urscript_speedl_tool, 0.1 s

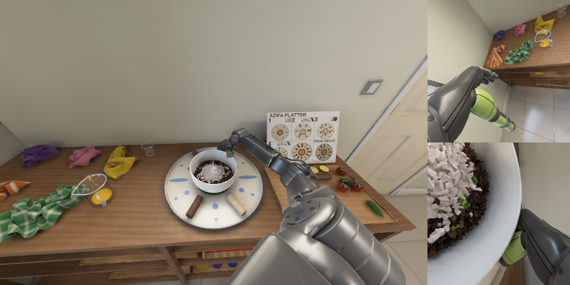R 76 584 633, 25 95 20, -87 12 48, 37, tips 15 11 124, 15 82 125, 7 43 73, -10 40 65, -21 39 59. L -510 146 -161, 0 100 0, 64 0 -77, 96, tips 15 12 123, 21 -106 124, 4 -106 125, -13 -107 122, -28 -104 102. Base. Head -40 37. Camera 614, 0 60 80, 100 0 0

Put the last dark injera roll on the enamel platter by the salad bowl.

speedl(in_tool([-0.002, -0.002, -0.016, 0.00, 0.00, 0.00]), a=5) # right
rq_move(156) # right
set_thumb([0.000, 0.000, 0.000]) # right
set_index([0.000, 0.000, 0.000]) # right
set_middle([0.000, 0.000, 0.000]) # right
set_ring([0.000, 0.000, 0.000]) # right
set_little([0.000, 0.000, 0.000]) # right
speedl(in_tool([0.000, 0.000, 0.000, 0.00, 0.00, 0.00]), a=5) # left
rq_move(0) # left
set_thumb([0.000, 0.000, 0.000]) # left
set_index([0.000, 0.000, 0.000]) # left
set_middle([0.000, 0.000, 0.000]) # left
set_ring([0.000, 0.000, 0.000]) # left
set_little([0.000, 0.000, 0.000]) # left
set_base([0.000, 0.000, 0.00])
set_head([0.00, 0.00])
